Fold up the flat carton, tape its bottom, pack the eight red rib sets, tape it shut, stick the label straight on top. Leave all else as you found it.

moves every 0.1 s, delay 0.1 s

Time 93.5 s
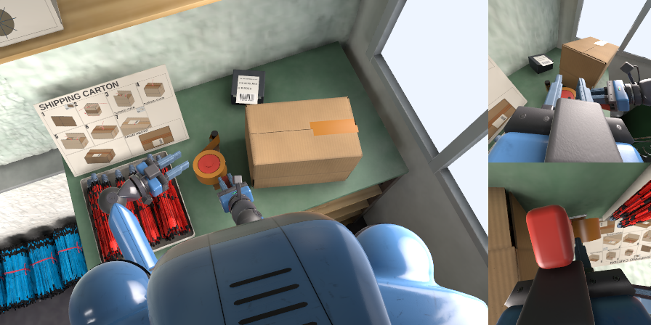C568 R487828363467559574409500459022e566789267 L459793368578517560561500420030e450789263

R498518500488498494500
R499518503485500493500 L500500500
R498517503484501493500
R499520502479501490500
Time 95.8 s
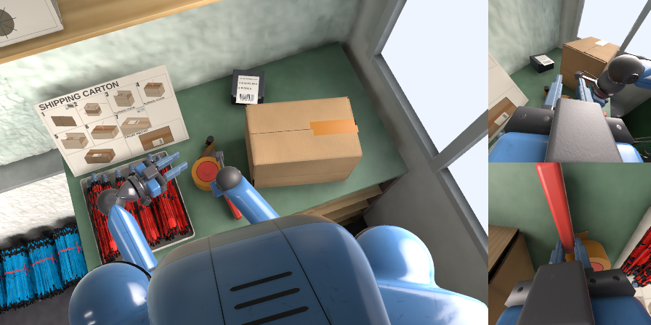C568 R486846363490597521410500456022e544786291 L458793368578517560561500421030e450789263

R503507497
R503506497 L500500501
R501500500500500500500
R500500500505500503500
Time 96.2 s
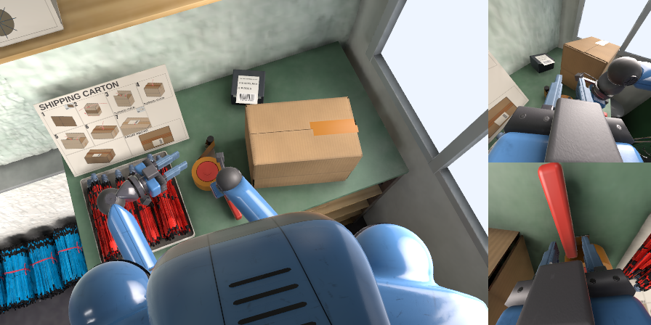C568 R487848362491598519410500456047e544786290 L458793368578517560561500421030e450789263

R500503501510500505500
R500505501513501506500
R500505502513501506500 L500500500
R500503501507500504500
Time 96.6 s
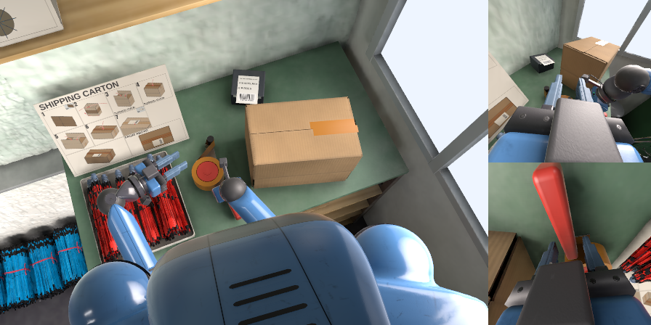C568 R487850363484593534410500457050e549788285 L458793368578517560561500421030e450789263

hold
hold
hold
hold
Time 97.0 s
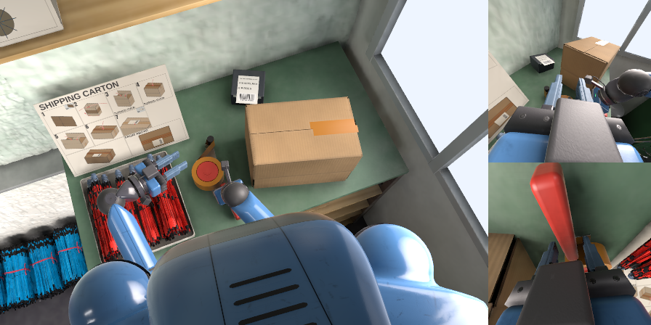C568 R487850363482591538410500457050e551788282 L458793369578517560561500421030e450789263

hold
R500499499
R499499497
hold
hold
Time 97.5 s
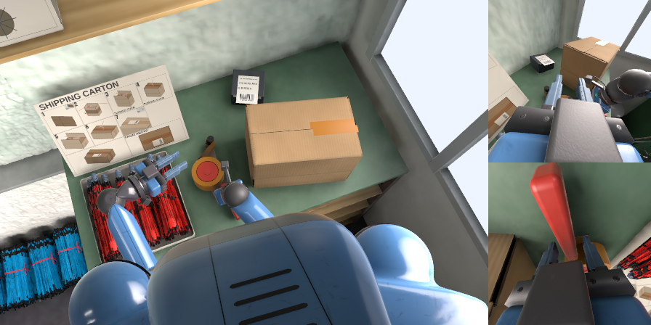C568 R486850363482591538410500457050e551788282 L458793369578517560561500421030e450789263

R500502499
R501505499
R501504500
hold
